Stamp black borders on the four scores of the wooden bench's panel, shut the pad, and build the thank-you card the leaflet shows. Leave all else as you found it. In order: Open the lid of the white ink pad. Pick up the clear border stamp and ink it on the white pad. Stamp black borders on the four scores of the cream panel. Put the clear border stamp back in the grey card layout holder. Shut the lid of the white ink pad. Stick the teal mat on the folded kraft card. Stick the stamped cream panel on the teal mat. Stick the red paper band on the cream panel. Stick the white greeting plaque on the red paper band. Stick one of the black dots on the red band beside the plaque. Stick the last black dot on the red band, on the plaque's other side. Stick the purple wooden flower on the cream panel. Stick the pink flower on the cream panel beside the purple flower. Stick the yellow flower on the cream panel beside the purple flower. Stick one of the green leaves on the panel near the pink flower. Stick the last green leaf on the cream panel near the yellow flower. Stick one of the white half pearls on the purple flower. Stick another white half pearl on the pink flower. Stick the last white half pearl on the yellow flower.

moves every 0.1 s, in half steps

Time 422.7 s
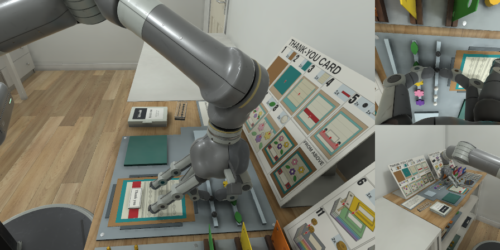C535 R517605329496600499400496492009t500481658i530624657m500514660r470625657e446513392

Rt500504500m500495500
Rt500504500m500495500
Rt500504500m500501500
Rt500500499m500498499
R500500502t500501498i500497502m500495497r500496504
R496486501i500494505r500493506
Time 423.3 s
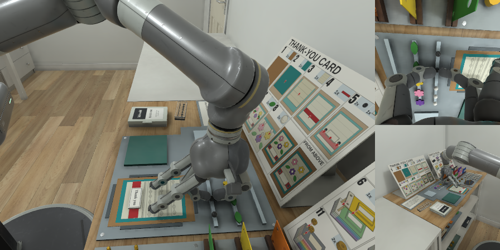C535 R517605329496600499400496492005t500484658i530623658m500512661r470624657e446513392

R490472500i500493506r500493506
R469472505t500502499i500492506m500496498r500494505e483476520
R446480512i500493506r500494504e474472534
R418490518i500495504r500496503
R395496524r500496502
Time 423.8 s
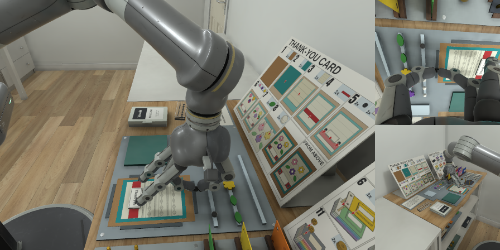C535 R505599332496600499400496492005t500483658i530614666m500511660r470614666e440505400

R382500528i500501499r500495503
R380502530
R395502524
R418508518
R452524511
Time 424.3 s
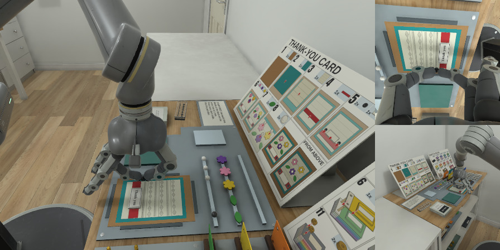C535 R477600338497600499400497492005t500483658i530611668m500511660r470609668e424493413

R481536505r500498501
R496530501
R498514500
R498506500
R500506500
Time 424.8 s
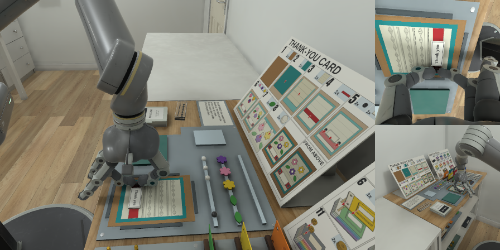C535 R473606340496600499400496492005t500483658i530611668m500511660r470607669e425496414

hold
hold
hold
R500502500t500501499i500502498m500498499
R500500500t500500501i500501500m500499500
R500496500t500498500i500501500m500502500
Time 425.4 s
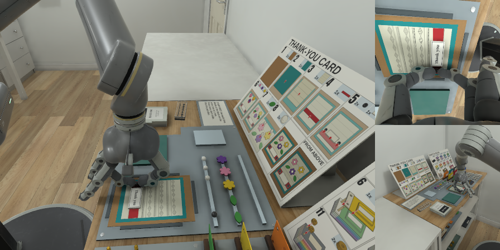C535 R473606340496600499400496492005t500483658i530610669m500511660r470607669e425496414

R500490500t500497500m500503500
R504474499t500495500i500502498m500507500r500502499
R511460496t500492500i500507495m500511500r500509494
R531468485i500506495r500512492
R557484474r500512491
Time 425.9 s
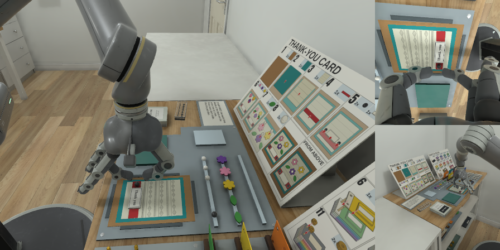C535 R476599338496600499400496492022t500476658i530613667m500521660r470615664e425493412

R581496462i500511491r500508493
R598498457i500511491r500505496
R605500452i500510491r500503497
R607502452i500505496
R600500455i500505496
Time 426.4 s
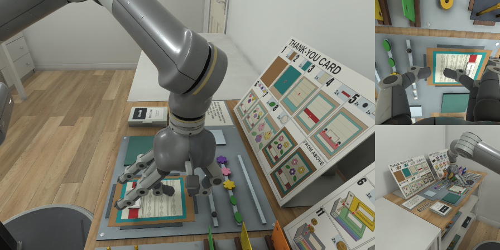C535 R503599326494600499400494492027t500474658i530619662m500523660r470624657e441504396

R587500461i500504497r500501499
R559508473i500504496
R532514487i500502498
R515510494i500503497
R509504497i500504496
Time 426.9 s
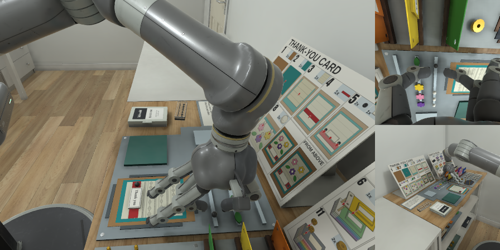C535 R517601320495600499400495492027t500474658i530622660m500523660r470624657e448512384

hold
hold
Ri500503497
hold
hold
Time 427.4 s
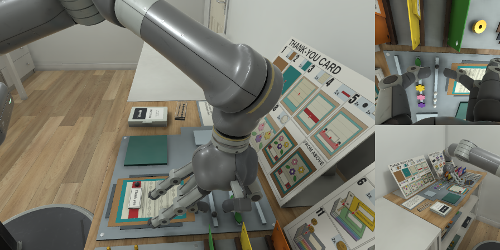C535 R518601320496600499400496492027t500474658i530621660m500523660r470624657e448512385

R498510500t500505500m500495500
R498518500e505516505
R498518500t500505500m500495500
R500514502t500504500m500495500
R500508500m500495500
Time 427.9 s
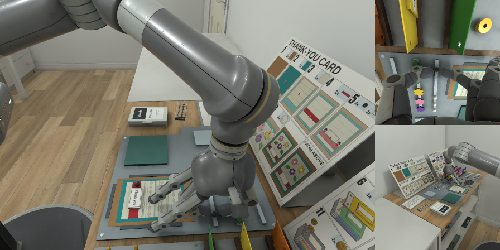C535 R517605320496600499400496492014t500479658i530621660m500517660r470624657e449514385

R500504500t500503500m500495500
Rt500504500m500495500
Rt500504500m500495500
Rt500505499m500495500
Rt500505499m500498500
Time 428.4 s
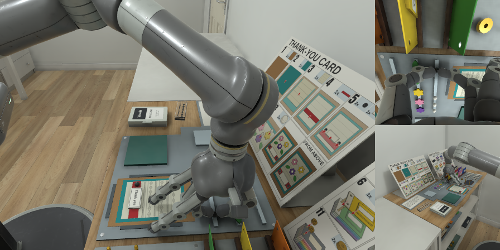C535 R517605320496600499400496492005t500483659i530621660m500511661r470624657e449514385

Rt500501499i500503497m500498499r500499501
R500498500t500501498i500500499m500496497r500497503
R496488499i500498502r500495504
R490474498t500503498i500498502m500495497r500494505
R472472500i500499501m500495498r500493505
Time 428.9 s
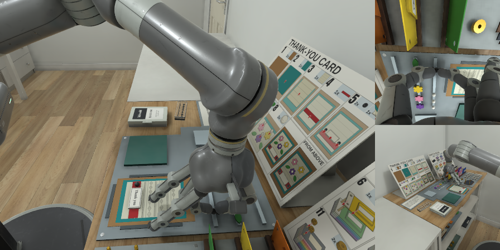C535 R516601319496600499400496492005t500483658i530617664m500511660r470619661e448512386

R447478502
R419488502i500499501r500495504
R394496502
R382500502i500499501r500496503
R382502504r500494504
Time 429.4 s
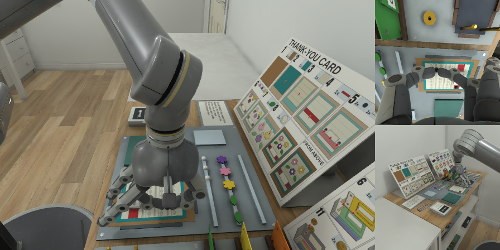C535 R489599320497600499400497492005t500483658i530616665m500511660r470612666e439500396

R398504502
R421508502
R453524501
R482536501
R496530499
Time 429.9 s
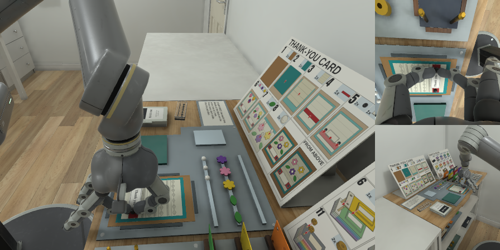C535 R474605320496600499400496492005t500483658i530615665m500511660r470608669e434495400

R498514500
R500506500
R500506500
hold
hold
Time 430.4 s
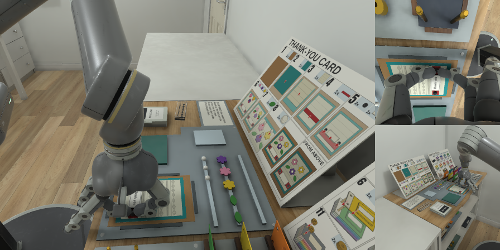C535 R474606320496600499400496492005t500483658i530615665m500511660r470608669e434496400

hold
R500502500t500502499m500497498
Rt500501500m500499500
R500498500t500499500m500501500
R500490500t500497500m500502500
R504472503t500496500m500504500e493492505
R511458508t500492500i500503497m500510500r500505497e489488508
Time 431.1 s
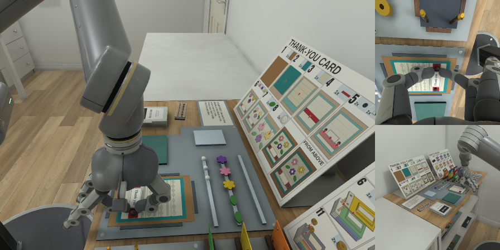C535 R475603320496600499400496492009t500481658i530615665m500513660r470608669e434495400

R531468525t500485500i500506495m500517500r500511493
R552486543t500488501i500505496m500515500r500512491
R576496558r500509493
R591500569i500505496r500505496
R596500574i500505496
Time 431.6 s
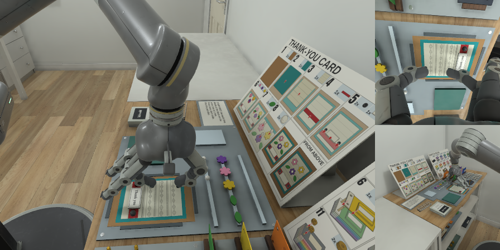C535 R491599333495600499400495492039t500468658i530619662m500530660r470621660e433499405

R596500576t500499500i500505495r500503497
R596500576r500502498
R596502574t500500499i500504496
R591502569
R582502561i500505496
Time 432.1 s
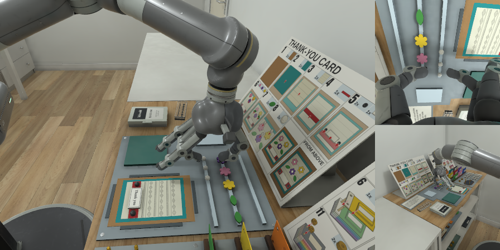C535 R520599356495600499400494492040t500467658i530621661m500530660r470624657e439510406

R556506543i500505496
R531512523
R515510508i500501499
R506506503i500501499
R502502500
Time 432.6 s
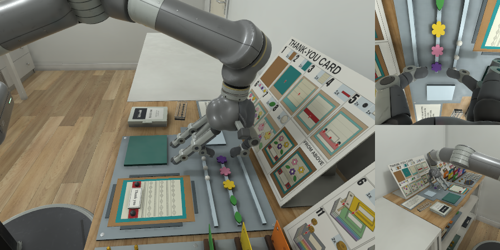C535 R526601361495600499400495492040t500467658i530623658m500530660r470624657e442515404

Ri500502498
hold
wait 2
R500508500t500505500i500502498m500495500
R500514500
R500516500t500505500m500495500
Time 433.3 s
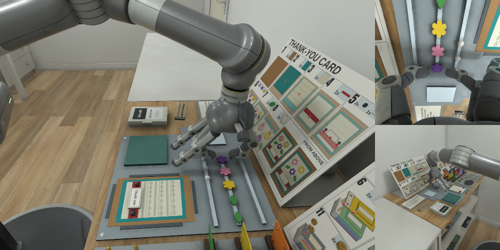C535 R526603361496600499400496492033t500471658i530622659m500526660r470624657e442516405

R500512500t500503500m500495500
R500508500t500503500m500495500
R500504500t500503500m500495500
Rt500503500m500495500
Rt500504500m500495500
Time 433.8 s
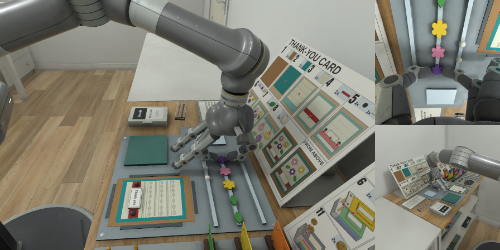C535 R526605361496600499400496492022t500475658i530622660m500520660r470624657e443517405

Rt500504500m500498500
Rt500504500m500500499
Rt500501499i500502498m500496498r500499501
R498498500t500501498i500499501m500495497r500494505
R494484499i500497503m500494498r500493506e495496505
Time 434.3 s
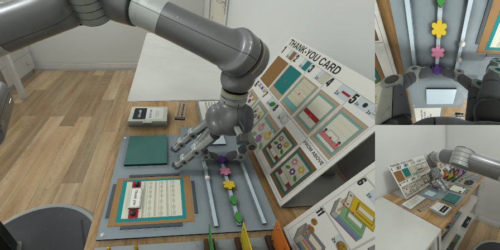C535 R526604361496600499400496492021t500476658i530620661m500519660r470621660e442517405

R486470496t500502498i500496503r500492506
R467472481i500496503r500492506
R445482461i500497502r500493505
R422494439i500495503r500493504
R404500426
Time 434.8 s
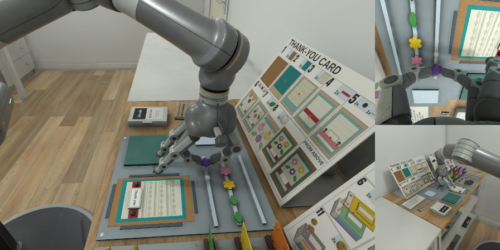C535 R511599350496600500400496492021t500475658i530613666m500519661r470609668e437508407

R395500421i500495504r500497502
R395500419e483462493
R406502429i500496502e489472490
R424506442i500500499
R453522464i500501499
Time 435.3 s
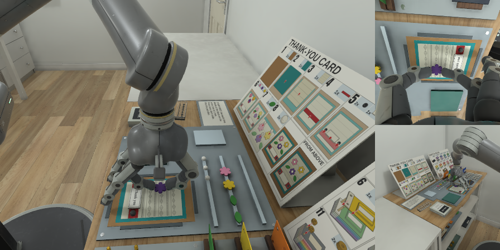C535 R486601331497600500400497492021t500475658i530609668m500519661r470608669e432498406

R478538482i500499500
R495532495
R500514498
R500506500
R500506502
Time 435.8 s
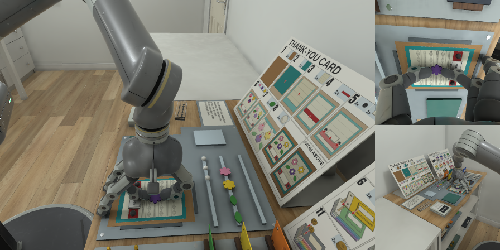C535 R485606330496600499400496492021t500475658i530607669m500519661r470608669e434500405

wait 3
Rt500501499m500498499
R500502500t500500501m500499500
R500498500t500498500m500502500
R502492502t500497500m500503500
R504474503t500495500m500505500
R510460504t500491501i500507496m500511500r500507495
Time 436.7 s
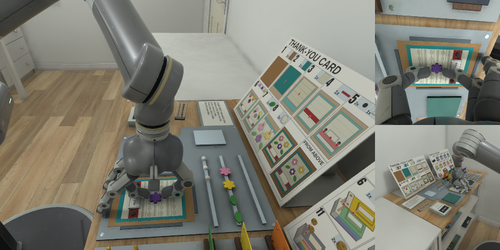C535 R485604331496600499400496492026t500472658i530607669m500522661r470608669e433499405

R528468513t500495500i500510493r500512492
R551484524i500511492r500513491
R577496536i500509493r500509493
R593498543r500504496
R600500546i500505497r500503497
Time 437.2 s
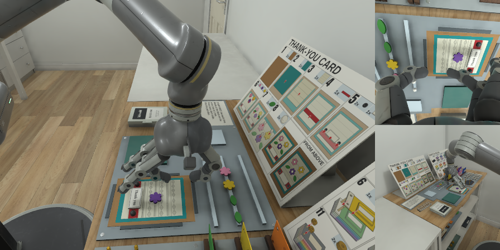C535 R499599337495600499400495492041t500467658i530620660m500531661r470622659e436503404

R602500548r500503497
R594500545i500502499
R581502539
R555508527r500505496
R530512513
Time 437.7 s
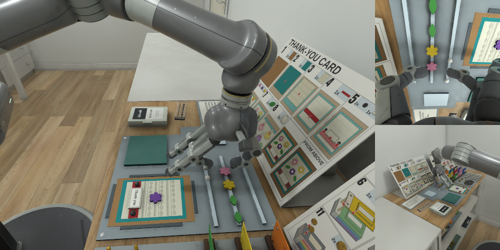C535 R524599349494600499400494492041t500467658i530624658m500531661r470622660e444514399

R515510506i500501499r500502498
R508506503
Ri500502498
hold
hold
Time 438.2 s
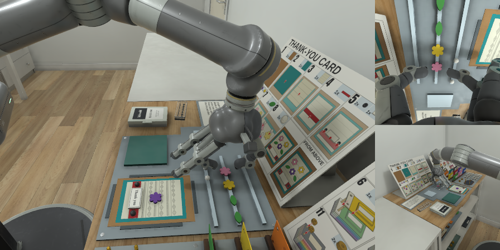C535 R527601350496600499400496492041t500467658i530623659m500531661r470625657e445515398

hold
hold
R500508500t500506500i500502498m500494500
R500514500
R498516500m500494500
R498512500t500503500m500494500
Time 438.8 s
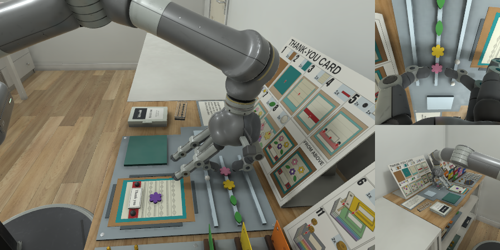C535 R527604350496600499400496492030t500472658i530622659m500525661r470625657e445516398

R500508500t500502500m500494500
Rt500503500m500494500
R500502500t500503500m500494500
R500500500t500504500m500494500
Rt500504499m500499499
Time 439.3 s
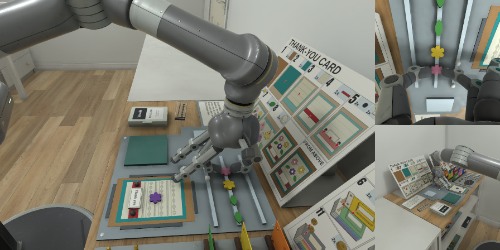C535 R527605350496600499400496492021t500475659i530622660m500519661r470625657e445517398

Rt500501499i500502498m500497498r500499501
Rt500501498i500499501m500495497r500494505
R500498500i500497503r500493506
R498488500i500496503r500492506e497500504
R492476499i500496503r500492506
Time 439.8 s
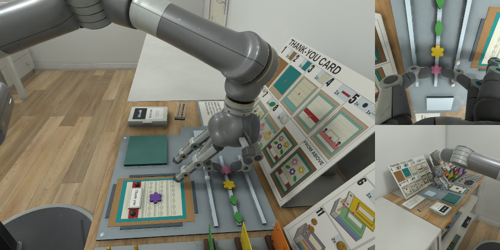C535 R527603350496600499400496492021t500474658i530617663m500518661r470616664e445517399

R475474494i500497503r500493505
R456476485i500495503m500496498r500493504
R433488475i500497502r500495503
R416496469i500500499
R404500465
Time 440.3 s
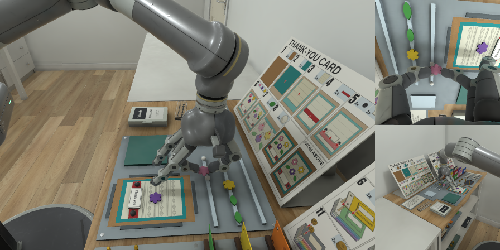C535 R510599344497600500400497492021t500474658i530609669m500518660r470608669e439507404

R400502464
R414506468
R437512476e486488510
R466524487e501508508
R486534496
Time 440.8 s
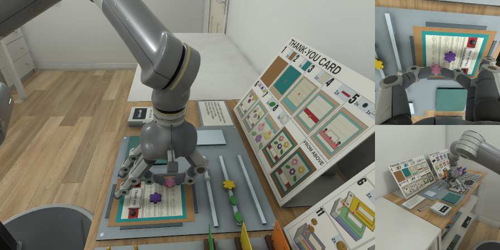C535 R492603338496600500400496492021t500474658i530609669m500518660r470608669e433501408

R496528497
R498514498
R500506500
R500506500
R500506500
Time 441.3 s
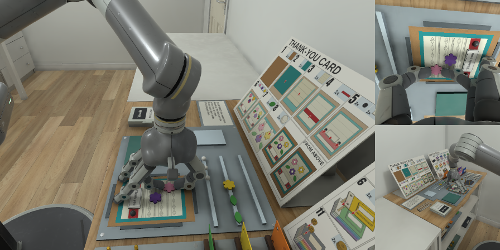C535 R492606338495600499400495492021t500474658i530610669m500518660r470609669e434503408

hold
hold
R500504500t500501499i500501500m500498499
R500502500t500500501m500499500
R500498500t500498500m500502500
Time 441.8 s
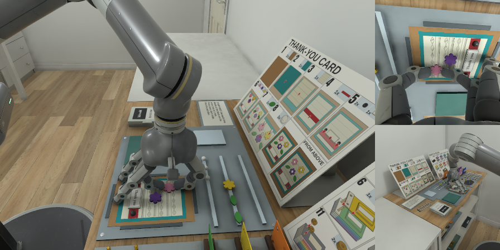C535 R492606338495600499400495492021t500474658i530611668m500518661r470609669e434503408

R500492500t500497500i500499501m500503500
R504474501t500495500i500497502m500505500
R512460502t500492500i500504497m500510500r500505497
R536466504t500495500i500510493m500510500r500510493
R562484502i500512491r500512491
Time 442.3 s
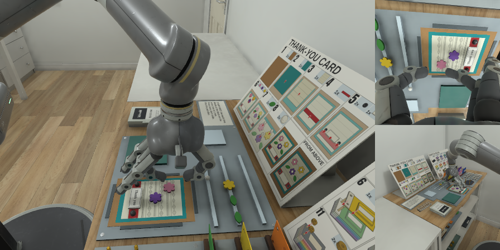C535 R498599338496600499400496492039t500467658i530616664m500529661r470615664e434501407

R591496502i500509492r500510492
R607500504i500505495r500507495
R607500504i500505496r500504497
R594502505i500503497
R564508502t500501500
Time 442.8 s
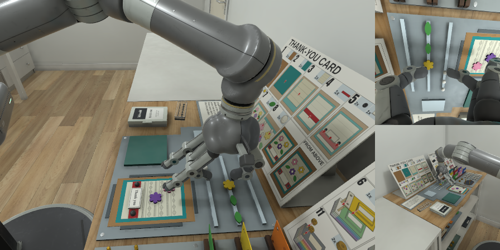C535 R524599339494600499400494492041t500467658i530619662m500531661r470624657e446513394

R536512502i500505496
R518510503i500503497
R508506501
Ri500505496
Ri500505496
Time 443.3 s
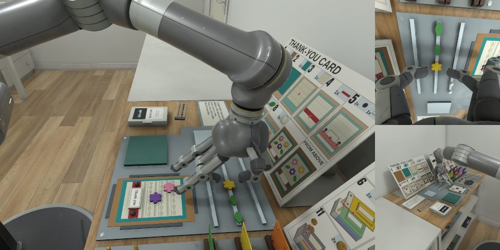C535 R528601339495600499400495492040t500467658i530619662m500531661r470624657e448516391

hold
Ri500505496
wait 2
R500508500t500505500m500494499
R500516500
R500516500t500505500
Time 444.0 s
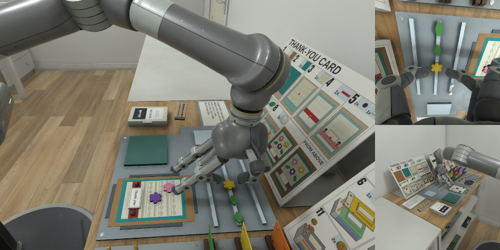C535 R528603339496600499400496492034t500470658i530623659m500527660r470624657e448517391

R500512500m500495500
R500508500t500503500m500495500
Rt500503500m500495500
R500502500t500503500m500495500
Rt500504500m500495500
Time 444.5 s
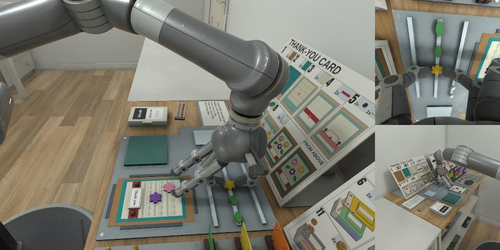C535 R528605339496600499400496492023t500475658i530623659m500520660r470624657e448518391

Rt500504500m500500501
Rt500501500m500501500
R500500500t500501499i500501499m500496498r500499501
R498498500t500501498i500497502r500496504
R494484499i500496504m500495498r500494505
R486470496i500496503r500494505
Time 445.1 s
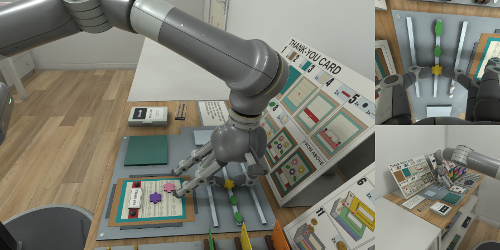C535 R528604339496600499400496492021t500476658i530619662m500519660r470622660e448517392

R464472486t500503499i500498501r500495504
R437482476i500497502r500494504e478466525
R408492465i500495504e471460530
R389500456t500502499i500494504r500495503e468454525
R391502457i500496502r500495503e471456518
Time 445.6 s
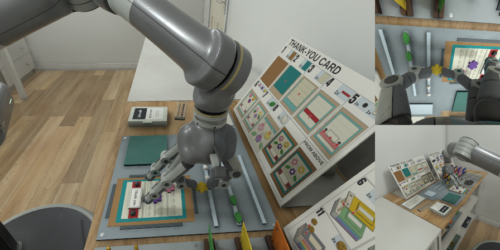C535 R508599331497600500400497492021t500476658i530612667m500519660r470612666e441506398

R411506464e480468509
R445524477i500498501r500497502e495494503
R475538490
R494532497
R498514500
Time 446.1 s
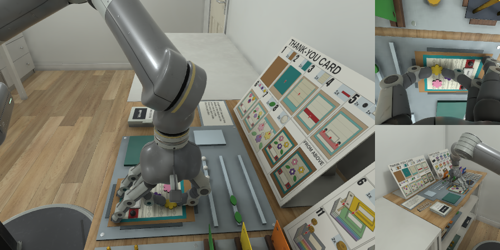C535 R494606326496600500400496492021t500475658i530608669m500519660r470608669e439503400

R500506500
R500508500
hold
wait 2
R500504500t500501499m500498499
R500502500t500500501i500500501m500499500r500500501
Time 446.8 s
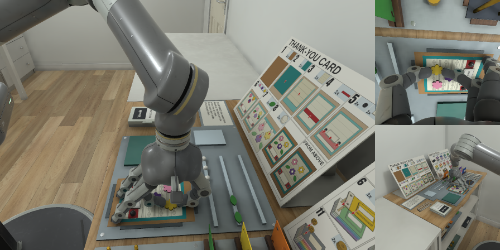C535 R494606326495600499400495492021t500475658i530609669m500519660r470609669e440504400

R500498500t500498500i500500501m500502500r500500501
R500492500t500497500i500500499m500503500r500500499
R502474500i500496502m500503500r500499500
R510460500t500499500i500504497m500503500r500504497
R534468501t500501500i500511493r500510493
